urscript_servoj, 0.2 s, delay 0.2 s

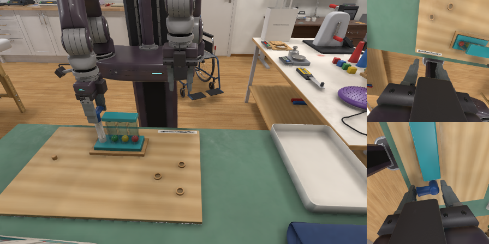R joints -17 14 26 111 -1 29 -72, 379 -95 982, 1 -1 -100, 100 0 1, 64. L joints -3 3 12 123 0 42 3, 349 176 1072, -1 0 -100, 1 -100 0, 45. Torso joints 749. Base. Camera 932 214 1355, -81 -4 -58, -5 100 0
servoj([-0.2934, 0.2500, 0.4472, 1.9339, -0.0183, 0.5058, -1.2633]) # right
rq_move(81) # right
servoj([-0.0466, 0.0541, 0.2095, 2.1481, -0.0041, 0.7386, 0.0577]) # left
rq_move(134) # left
set_torso([0.749])
set_base([0.000, 0.000, 0.0000])

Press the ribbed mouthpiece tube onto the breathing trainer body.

servoj([-0.2909, 0.2530, 0.4477, 1.9319, -0.0119, 0.5061, -1.2709]) # right
rq_move(61) # right
servoj([-0.0465, 0.0557, 0.2098, 2.1470, -0.0041, 0.7383, 0.0575]) # left
set_base([0.000, 0.000, 0.0003])
